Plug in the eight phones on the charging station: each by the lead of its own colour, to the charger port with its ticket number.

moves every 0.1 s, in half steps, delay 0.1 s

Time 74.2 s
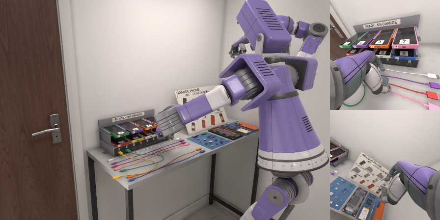C516 R607527619500600500437500577012t517528606i517566608m506543574r490540566e693492578 L504632564514594532593499464012t517473607i517434608m507457574r490460566e505575467

L557502543500538500500e498500529
L552510539500536500500e501504528
L547524535501536498500
L534538529501534498500
L523542520500528500500
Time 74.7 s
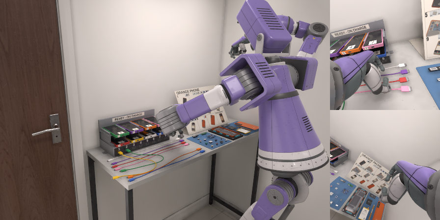C516 R607527620500600500437500577012t517528606i517566608m506543574r490540566e693491578 L520637575525594524573498432012t517473607i517434608m507457574r490460566e505577475

L516538514500520500500
L508526507500512500500
hold
hold
L500500500
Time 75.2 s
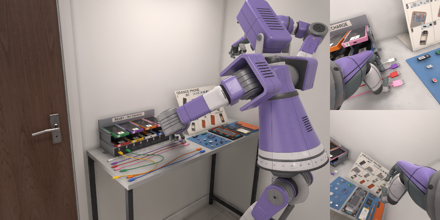C516 R607527619500600500437500577012t517528606i517566608m506543574r490540566e693491578 L522643577527594521566498425012t517473607i517434608m507457574r490460566e506578477

hold
L501508503500502500500
L502522505500504500500
L509528510500504500500
L519520517
L523508520
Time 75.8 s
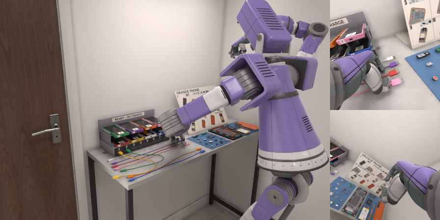C516 R607527619500600500437500577012t517528606i517566608m506543574r490540566e693491578 L524647578528594521564498423012t517473607i517434608m507457574r490460566e508581479

L516506514
L508506507
Lt500499500
hold
hold
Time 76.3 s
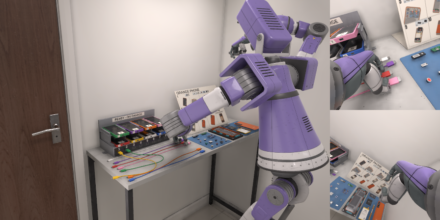C516 R607527619500600500437500577012t517528606i517566608m506543574r490540566e693491578 L527648581527594521564499423012t517472607i517434608m507457574r490460566e509583481

Lt501496500i501505500
Lt501495500
Lt500496500i500505500
Lt500497500i500505500
Li501505500
